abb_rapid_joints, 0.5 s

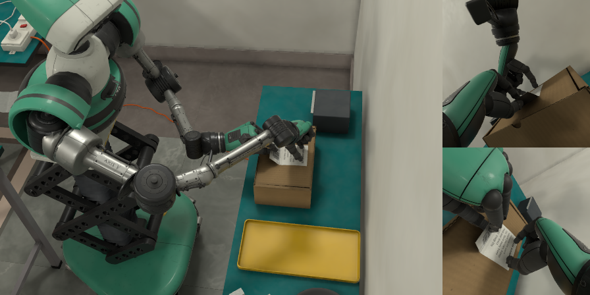R joints 82 23 -77 70 91 -53 -59, 631 2 104, 33 0 -94, -1 100 0, 17, tips 15 25 124, 15 70 125, 7 44 74, -10 40 66, -21 39 59. L joints 29 9 -59 99 -64 -75 74, 552 -1 105, 76 22 -61, -61 -9 -79, 0, tips 16 -42 124, 17 -53 125, 6 -45 63, -10 -43 55, -22 -42 50. Torso joints 211. Base. Camera 682 -970 1236, -18 64 -75, 98 17 -9
T_ROB_R: MoveAbsJ [82.2,23.4,-76.6,69.6,91.2,-52.9,-58.9], vmax, fine, tool0;
T_ROB_R: g_MoveTo 17.0;
T_ROB_R: Set_thumb [15.0,24.6,124.1];
T_ROB_R: Set_index [14.9,69.5,125.3];
T_ROB_R: Set_middle [6.5,43.6,74.0];
T_ROB_R: Set_ring [-9.6,40.3,66.3];
T_ROB_R: Set_little [-21.3,39.2,59.3];
T_ROB_L: MoveAbsJ [28.9,9.2,-58.7,99.5,-64.1,-74.8,74.5], vmax, fine, tool0;
T_ROB_L: g_MoveTo 0.0;
T_ROB_L: Set_thumb [16.1,-42.2,123.8];
T_ROB_L: Set_index [17.3,-52.8,125.1];
T_ROB_L: Set_middle [6.1,-44.9,62.7];
T_ROB_L: Set_ring [-9.7,-43.4,55.3];
T_ROB_L: Set_little [-22.0,-42.0,50.4];
Set_torso [211.3];
Set_base [0.0,0.0,0.0];

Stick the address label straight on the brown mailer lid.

T_ROB_R: MoveAbsJ [81.0,22.7,-76.8,68.7,90.6,-51.7,-59.5], vmax, fine, tool0;
T_ROB_R: g_MoveTo 17.1;
T_ROB_R: Set_thumb [15.2,24.6,124.1];
T_ROB_R: Set_index [14.7,69.4,125.3];
T_ROB_R: Set_middle [6.4,43.3,73.8];
T_ROB_R: Set_ring [-9.7,40.4,66.5];
T_ROB_R: Set_little [-21.0,39.1,58.9];
T_ROB_L: MoveAbsJ [28.9,9.2,-58.2,100.0,-62.8,-74.6,73.4], vmax, fine, tool0;
T_ROB_L: Set_thumb [17.3,-51.2,120.7];
T_ROB_L: Set_index [18.2,-43.3,121.5];
T_ROB_L: Set_middle [6.1,-44.9,62.5];
T_ROB_L: Set_ring [-9.8,-43.7,55.2];
T_ROB_L: Set_little [-21.3,-41.2,51.3];
